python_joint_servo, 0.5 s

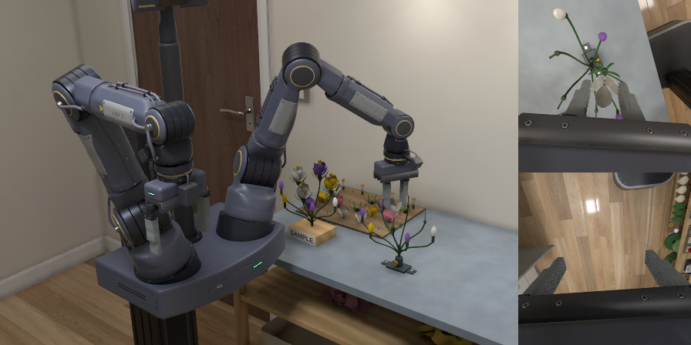R joints 23 -3 18 92 -19 89 -5, 359 -338 415, 0 0 -100, 0 100 0, 110. L joints -32 34 -82 105 24 56 96, 372 412 223, 0 0 -100, -49 -87 0, 37. Torso joints 574. Base. Camera 1239 -1063 973, -63 68 -36, 74 67 -4
right.servo_j([0.399, -0.044, 0.315, 1.600, -0.334, 1.554, -0.083])
right.gripper.move(0.110)
left.servo_j([-0.561, 0.598, -1.426, 1.839, 0.412, 0.975, 1.676])
left.gripper.move(0.037)
torso.move(0.574)
base.move(0.000, 0.000, 0.000)

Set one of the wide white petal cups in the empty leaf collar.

left.servo_j([-0.524, 0.610, -1.387, 1.855, 0.436, 0.937, 1.659])
left.gripper.move(0.036)
